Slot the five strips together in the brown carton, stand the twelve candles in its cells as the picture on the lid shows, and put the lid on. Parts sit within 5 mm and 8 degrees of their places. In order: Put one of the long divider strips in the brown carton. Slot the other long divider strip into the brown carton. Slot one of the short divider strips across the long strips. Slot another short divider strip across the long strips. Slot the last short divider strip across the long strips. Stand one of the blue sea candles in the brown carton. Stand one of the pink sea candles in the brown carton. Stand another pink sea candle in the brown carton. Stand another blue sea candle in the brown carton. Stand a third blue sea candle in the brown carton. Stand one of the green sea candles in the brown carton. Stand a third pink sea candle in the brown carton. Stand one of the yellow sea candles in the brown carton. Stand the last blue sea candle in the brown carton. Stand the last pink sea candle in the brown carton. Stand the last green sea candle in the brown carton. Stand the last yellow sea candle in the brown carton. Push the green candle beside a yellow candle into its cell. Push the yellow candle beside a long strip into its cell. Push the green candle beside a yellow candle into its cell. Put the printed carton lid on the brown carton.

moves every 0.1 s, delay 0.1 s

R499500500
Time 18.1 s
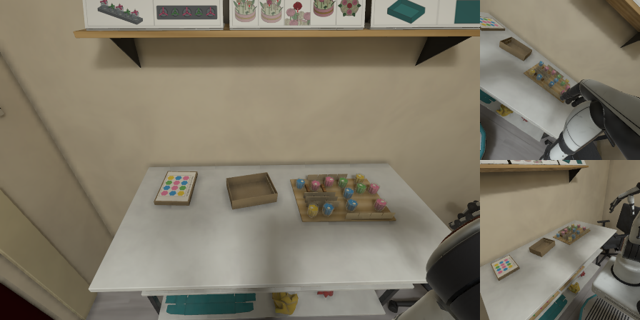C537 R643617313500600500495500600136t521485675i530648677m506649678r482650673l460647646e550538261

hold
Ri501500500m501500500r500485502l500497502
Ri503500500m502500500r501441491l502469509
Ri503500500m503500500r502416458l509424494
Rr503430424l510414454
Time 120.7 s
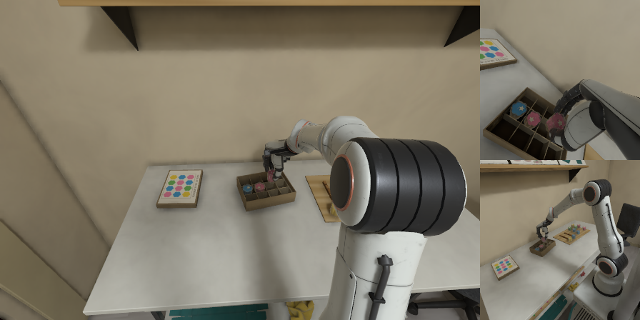C538 R537647420498600503474496596037t521537677i533594678m509596678r486560580l469559572e543544292

R500499499
hold
R500501499t501508498r499501499
R499505500t500507499i500497499m499496498
R499512500t500506499r500501500
R500519499t500505499m500497499r500500501l501500501
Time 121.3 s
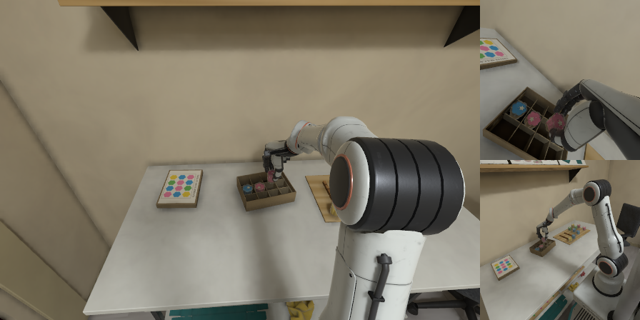C538 R537649420498600503474496597037t521536677i534594678m509596678r485561579l469559572e543545294

R500524498
R500526499i500498499m500498499r500499502l501499502
R500520499i500498500r500499502l501499502
R500512498m500498499r500499502
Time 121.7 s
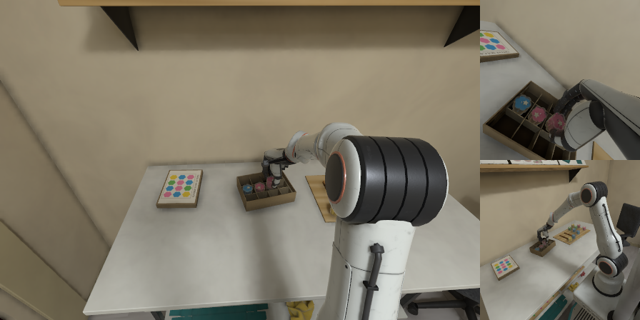C538 R537660420498600503474497596038t521536677i534594678m509596678r486560581l469559574e544547298

R501502499l501500501
Rt500505499r500500501l501500501
Ri499498499
Rr500500501
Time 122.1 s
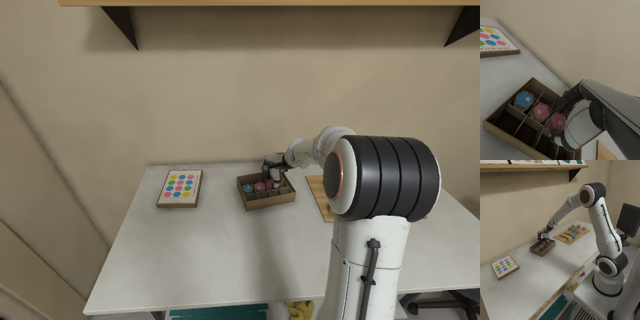C538 R537662420498600503474496597038t521536677i534594678m509597678r486560583l470558575e544547298

Rt501504499l500499501
R500499499t500502500i500499500m500499500
Rt500501500i501500500m500500501l500500499
Rt500499500i500501500m500501500r500500499l500501499
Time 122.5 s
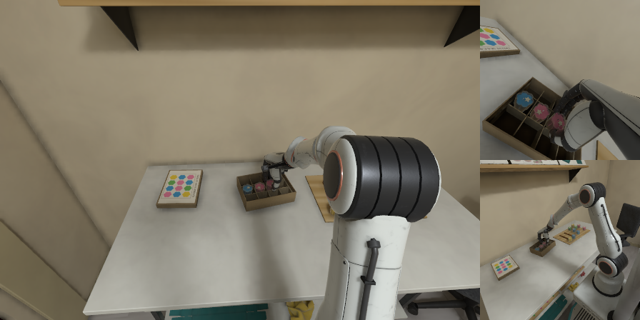C538 R537662420498600503474496597039t521535677i534594678m509597678r486560584l469557576e544547298

Rt500499500i500502500m500502500
Rt500498500i500503500m500503499
Rt500497500i500503500m500503500
Rt500495500i500508500m500506500r500499503l501498503
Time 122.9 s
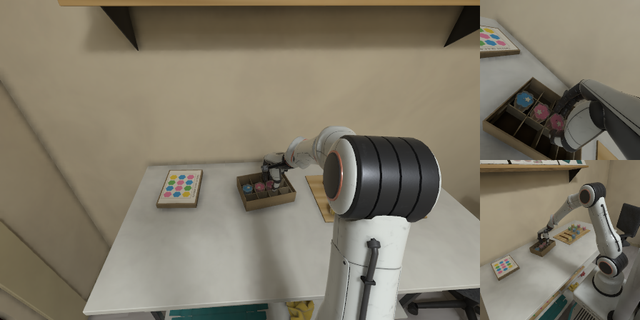C538 R537662420498600503474496597043t521534677i534597678m509600678r486559583l469558575e544547298

Rm500504500r500497505l501498504
Rm500502500r500497505l500499503
Ri500501500r500498505l500500502
R500493499r500500503l501500502
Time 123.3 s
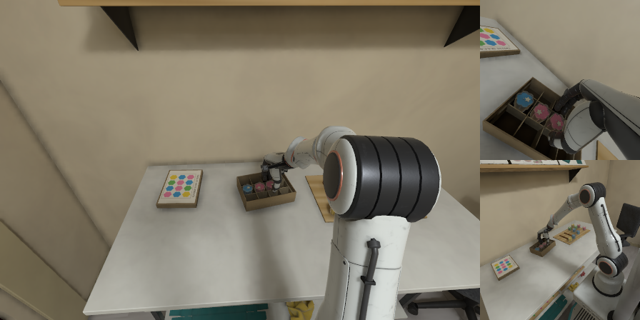C538 R537662420498600503474496597053t521530677i534604678m509604678r486556588l469556579e544547298

R500483499r500500503l501500502
R507477497r500500502l501500502
R520479491r500501502l500500503
R534484486r500501502
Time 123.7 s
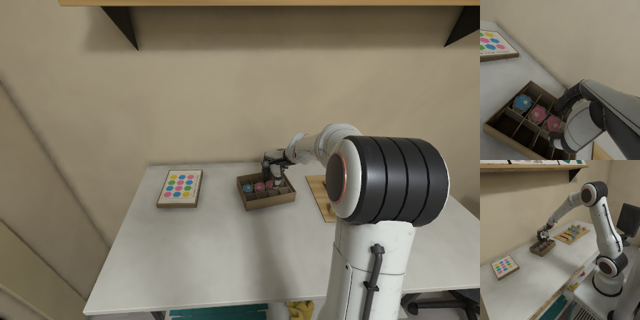C538 R539655419498600504474496596053t521529677i534604678m509604678r486556592l470556582e545545294

R545488482l500500502
R552491480500500500500l501499501
R553494479
R552497479
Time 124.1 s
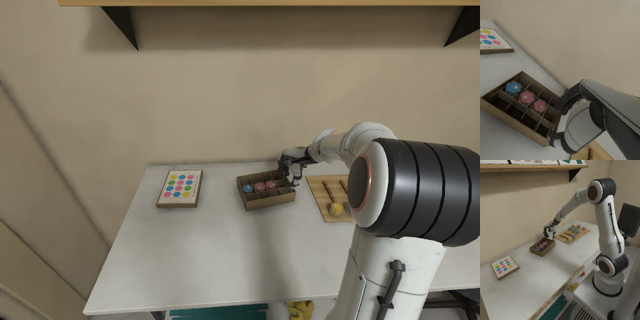C538 R559651412498600505474495596053t521529677i534604678m509604678r486557594l470556584e549543288

R553498479
R553499478500500499500
R552500479
R553501479
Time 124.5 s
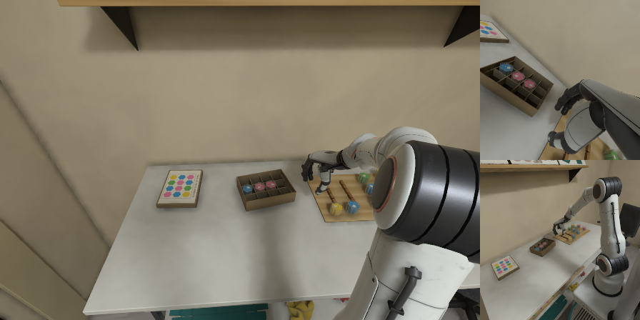C538 R582650403498600506474494596053t521529677i534604678m509604678r486557594l470555584e555543286

R553503479
R552505479
R550506480
R541509483
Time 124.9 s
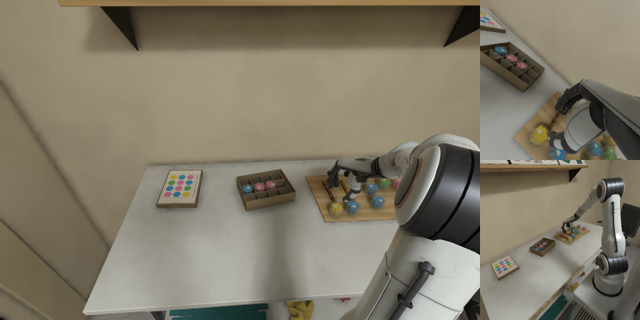C538 R604651394498600506474494596053t521529677i534604678m509604678r486557594l470555584e563545287

R526512489500500499500
R511511495
R503505498
hold
